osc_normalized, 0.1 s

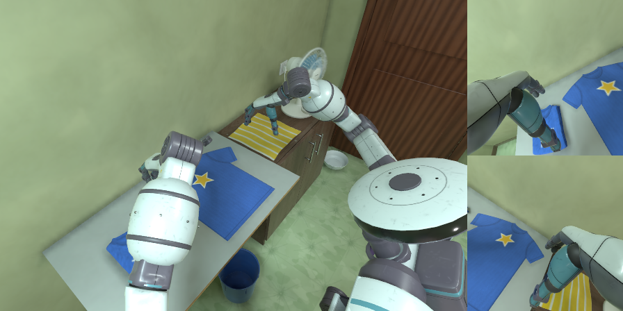R 686 -336 251, 0 8 -100, 100 1 0, 116, tips 21 -10 153, 30 126 155, 6 126 154. L 759 151 296, 0 0 -100, -100 0 0, 116, tips 22 10 153, 30 -126 155, 6 -126 154. Camera 267 518 970, 40 -61 -69, -84 -54 0

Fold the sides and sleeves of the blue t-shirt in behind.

[0.013, 0.025, 0.014, 0.106, 0.009, 0.008, -0.64, 0.001, 0.018, -0.001, 0.000, -0.022, 0.000, 0.000, -0.018, 0.000, -0.006, -0.002, 0.000, -0.001, 0.000, -0.014, -0.64, 0.001, -0.018, -0.001, -0.001, 0.022, 0.000, 0.000, 0.019, 0.000]
